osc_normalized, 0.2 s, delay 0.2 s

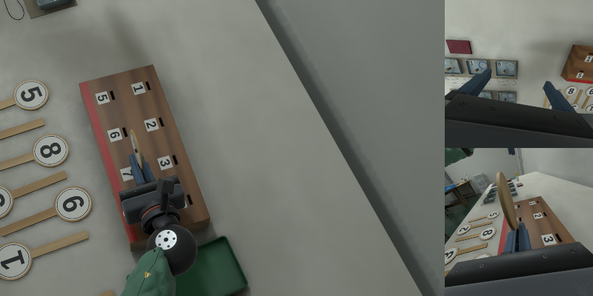R 782 -42 101, -11 96 -26, 99 11 0, 3. L 752 412 241, 0 0 -100, 0 -100 0, 110. Camera 702 -544 1267, 19 38 -90, 96 -24 10

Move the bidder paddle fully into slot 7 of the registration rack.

[-0.003, 0.002, 0.001, -0.002, -0.012, -0.001, 0.45, 0.000, 0.000, 0.000, 0.000, 0.000, 0.000, -1.00]
